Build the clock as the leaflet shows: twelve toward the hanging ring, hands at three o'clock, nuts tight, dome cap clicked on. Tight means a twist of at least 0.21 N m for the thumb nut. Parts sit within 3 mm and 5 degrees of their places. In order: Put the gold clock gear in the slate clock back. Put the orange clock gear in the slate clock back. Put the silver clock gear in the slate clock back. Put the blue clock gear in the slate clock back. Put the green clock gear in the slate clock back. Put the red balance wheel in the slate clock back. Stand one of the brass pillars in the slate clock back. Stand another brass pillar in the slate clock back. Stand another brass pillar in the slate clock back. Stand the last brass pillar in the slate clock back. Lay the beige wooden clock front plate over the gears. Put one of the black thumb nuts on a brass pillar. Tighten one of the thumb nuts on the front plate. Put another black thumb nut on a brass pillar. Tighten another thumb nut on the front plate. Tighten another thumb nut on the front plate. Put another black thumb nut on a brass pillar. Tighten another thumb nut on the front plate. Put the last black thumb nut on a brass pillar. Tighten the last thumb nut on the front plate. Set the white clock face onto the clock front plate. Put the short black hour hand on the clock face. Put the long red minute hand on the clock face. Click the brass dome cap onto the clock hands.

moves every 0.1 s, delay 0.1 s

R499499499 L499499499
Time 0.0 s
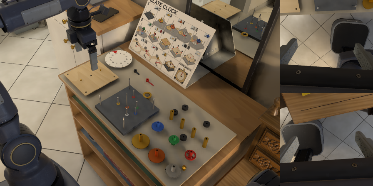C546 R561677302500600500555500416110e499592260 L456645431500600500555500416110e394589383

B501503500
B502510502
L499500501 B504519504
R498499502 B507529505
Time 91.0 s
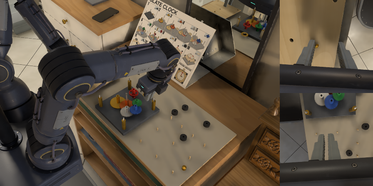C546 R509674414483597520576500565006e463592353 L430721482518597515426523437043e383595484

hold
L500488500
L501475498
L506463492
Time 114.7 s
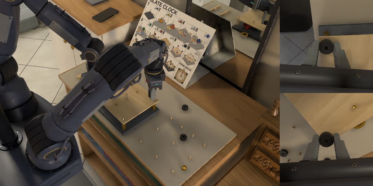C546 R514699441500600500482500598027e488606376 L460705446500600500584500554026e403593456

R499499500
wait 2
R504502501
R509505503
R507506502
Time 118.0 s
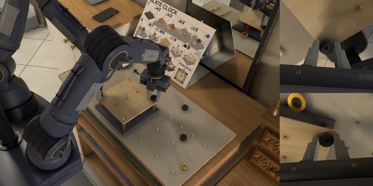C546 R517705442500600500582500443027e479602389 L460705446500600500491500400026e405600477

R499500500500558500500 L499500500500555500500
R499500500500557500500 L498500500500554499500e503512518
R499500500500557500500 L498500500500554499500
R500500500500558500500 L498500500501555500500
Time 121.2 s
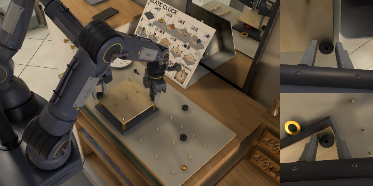C546 R517705442500600500543500410034e476601392 L460705446501600500421500439034e406604484

R499499500500446500500 L499499499500447501500
R499499500500446500500 L499499499499446500500
R500500500500446500500 L499499500499446500500
R499499499500446500500 L499499500500446500500
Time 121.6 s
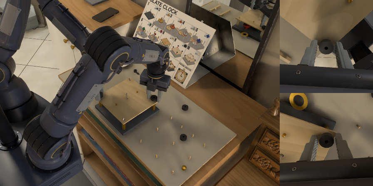C546 R517705442500600500595500469034e481602388 L460705446500600500490500400034e405600477

R499499499500446500500 L500500500500446500500
R499499500500446500500 L499500500500446500500
R499500500500445500500 L499499500500446500500
R499500500500446500500 L499499500500447500500e499496487
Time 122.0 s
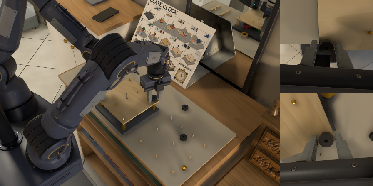C546 R517705442500600500587500549034e485605383 L460705446500600500566500425034e404597469

R499499500500446499500 L499499499499446500500
R499499500500446499500 L499500500499446500500
R499499499500447500500 L499499500500448500500
R499500499500459500500 L499499500500459500500
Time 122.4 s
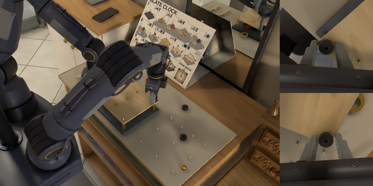C546 R517705442501600500523500597034e489607380 L460705446500600499600500498034e403595462

R499500500500471500466 L499500500500470500466
R498499500500484500500 L498500500500484500500
R499499500500495500500
hold
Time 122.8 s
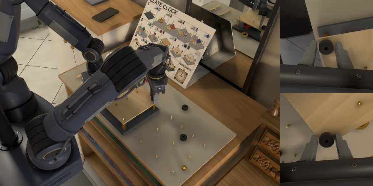C546 R517705442500600500477500597034e491609378 L460705446500600500590500543034e403594457

hold
hold
hold
hold
R499499500500523500500 L499500500500523500500
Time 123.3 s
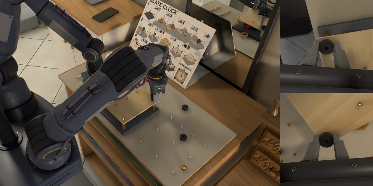C546 R517705442500600500476500597025e491609378 L460705446500600500590500543026e403593457

R499499500500546500500 L499500500500545500500
R499499500500552500500 L499500500500552499500
R499499500500553500500 L499500500500554499500
R499499500500553500500 L499500500501553500500
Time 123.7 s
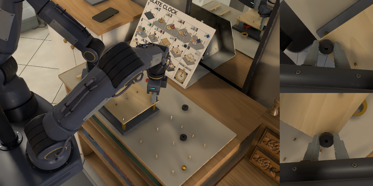C546 R517705442500600500530500595025e489607380 L460705446500600500599500490026e403595463

R499499500500554500500 L499500500501554500500
R499499500500554500500 L499500500500554499500e502507521
R499499500500554500500 L499500500500553500500
R499499500500554500500 L499500500500554500500
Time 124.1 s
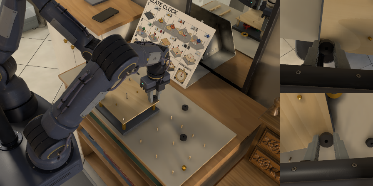C546 R517705442500600500590500544025e485605384 L460705446500600500561500421026e404597471

R499499500500554500500 L499500500500554500500
R499499500500555500500 L499500500500555500500
R499499500500555500500 L499500500500555500500
R499499500500553500500 L499500500500553499500
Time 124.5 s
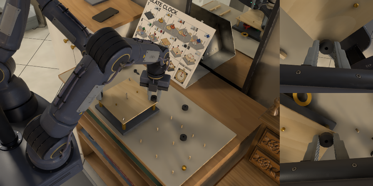C546 R517705442500600500593500463025e480602388 L460705446500600500483500402026e405601478

R500499500500554500500 L499500500500554499500
R500499500500553500500 L499500500501553500500e504513518
R500499500500553500500 L499500500501553500500
R500499500500553500500 L499500500500553499500
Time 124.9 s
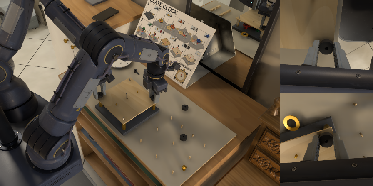C546 R517705442500600500536500407025e476601393 L460705446500600500416500446026e406605485

R500499500500553500500 L499500500500553499500
R500499499500554500500 L499500500500554499500
R500499499500554500500 L499500500500554499500
R500499499500554500500 L499500500500554499500
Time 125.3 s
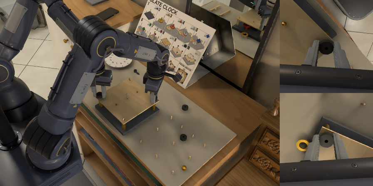C546 R517706442500600500457500410025e471600398 L460705446500600499403500524026e407611492

R500499499500553500500 L499500500500553499500e504516515
R500499499500554500500 L499500500500554499500
R500499499500552500500 L499500500500552499500
R499499499500542500500 L499500500500541499500
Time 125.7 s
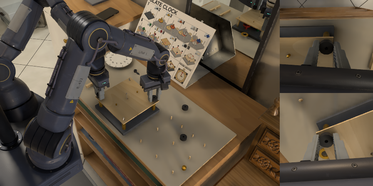C546 R517706442500600501404500470025e466600404 L460705446500600500452500588026e409617498

R499499499500529500515 L499500500500529500515
R499499499500516500509 L499500500500516500508
hold
L499500500500501500500
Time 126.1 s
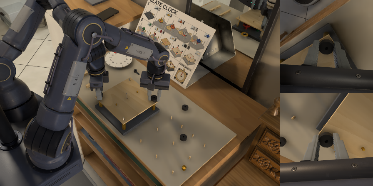C546 R517706442500600501401500517025e463600408 L460705446500600500497500600027e410621500

R499500499500496500500 L499500499500497500500
R499500499500476500500 L499499499500477500500e499496497
R499499499500453500500 L499499499500457500500
R499499500500444500500 L499499499500449500500
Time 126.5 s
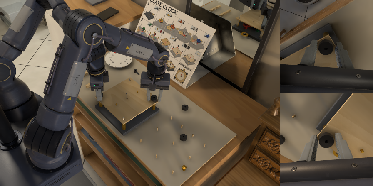C546 R517706442500600501400500501034e464600407 L460706446500600500482500598034e410620500

R499499500500443500500 L499499499500447500500
R500499500500442500500 L499500499500446500500
R500499499500443500500 L500500499500447500500e497489489
R499499499500442500500 L500499500500446500500
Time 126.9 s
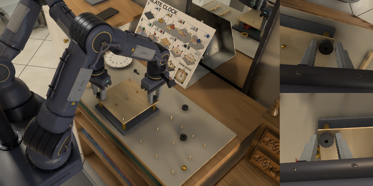C546 R517706442500600500435500424034e470600400 L460706446500600500417500556034e408613494

R499499500500442500500 L499499500500447500500
R499500500500441500500 L499499499500446500500
R499500499500442500500 L499499499499447500500
R499499499500442500500 L499499500499446500500
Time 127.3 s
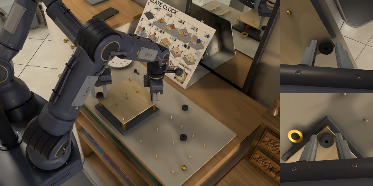C546 R517706442500600500517500402034e475601394 L460706446500600500402500478034e407607488

R499499500500443500500 L499499500500447500500
R499499500500443500500 L499499500500448500500
R499499500500441500500 L499500500500446500500e500492487
R499499500500442500500 L499500500500446500500
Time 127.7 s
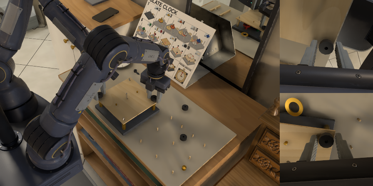C546 R517706442500600500587500451034e480602389 L460706446500600500449500414034e405602481

R499500500500443500500 L499499499499447500500
R499500499500442500500 L499499499499446500500
R499499499500443500500 L499499500500447501500
R499499500500441500500 L499499500500447500500
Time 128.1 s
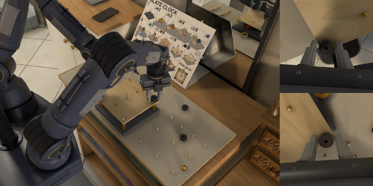C546 R517706442500600500593500536034e484604384 L460706446500600500529500404034e404598474

R499499500500441500500 L499499500500446500500
R499499500500442500500 L499500500500447500500
R499500500500442500500 L499500499500446500500
R499500500500443500500 L499499499499447500500e499496486
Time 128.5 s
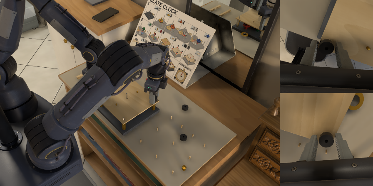C546 R517705442500600500530500596034e489607380 L460706446500600500590500456034e404595466

R498499500500445500500 L499499500500450500500
R498499500500455500500 L499500501500458500500
R499499500500470500466 L499500500500471500466
R499499500500484500500 L499499500500485500500
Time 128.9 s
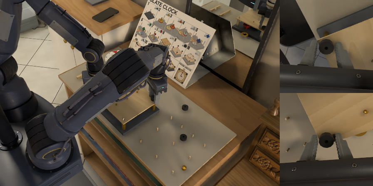C546 R517706442500600500452500588034e492610377 L460706446500600500596500528034e404594459

hold
hold
hold
L499500500500500499500
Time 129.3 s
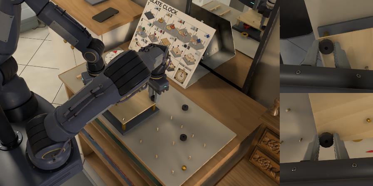C546 R517706442500600500440500580025e493611376 L460706446500600500591500541027e404594458

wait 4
R499500499
hold
hold
R499500499500524500500 L499500500500523500500
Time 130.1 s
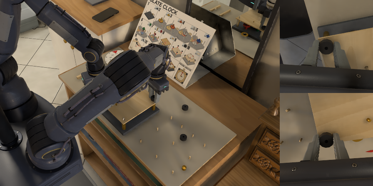C546 R517706442500600500441500580025e493611376 L460706446500600500591500541026e403593458

R499500499500549500500 L499500500501545500500
R499500499500558500500 L499500500501553500500
R499500499500558500500 L499500500500554500500
R499500499500558500500 L499500500500554500500
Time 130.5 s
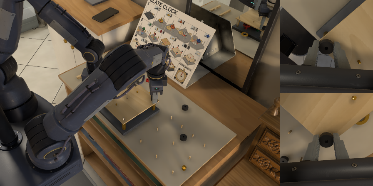C546 R517706442500600500505500600025e490609378 L460706446500600500598500479026e404595463

R499500499500559500500 L499500500500554500500e502508522
R499500499500558500500 L499500500500553500500
R499500499500558500500 L499500500500553500500
R499500499500558500500 L499500500500553500500
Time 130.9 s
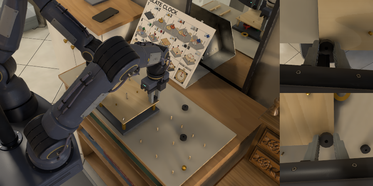C546 R517706442500600500581500559025e486606382 L460706446500600500551500414026e404598471

R499500499500559500500 L499500500500554499500
R499500499500559500500 L500500500500554499500
R500500499500558500500 L500500500500554500500
R500500499500559500500 L500500500500555500500
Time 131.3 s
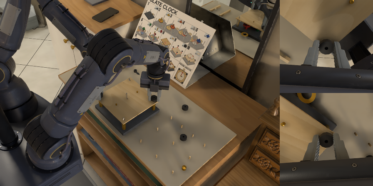C546 R517706442500600500597500475025e482603387 L460706446500600500472500404026e405601478

R500500499500558500500 L500500500500554500500
R500500499500558500500 L499500499500553499500e504513518
R500500499500558500500 L499500499500553499500
R500501499500558500500 L499500499500554500500
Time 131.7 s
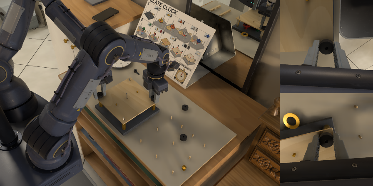C546 R517706442500600500542500409025e477601392 L460706446500600500411500455026e406605486

R500501499500558500500 L499500499501554500500
R500501499500558500500 L499500499500553499500
R500501499500558500500 L499500499500554499500
R500501499500559500500 L499500499500554499500e503516516
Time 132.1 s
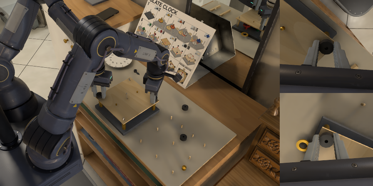C546 R517706442500600500456500410025e472600397 L460706446500600500406500535026e408611492

R500501499500558500500e490501514 L499500499500554499500
R500501499500557500500 L499500499500554500500
R500501499500555500500 L499500499500551500500
R500500499500544500500 L499500499500541499500
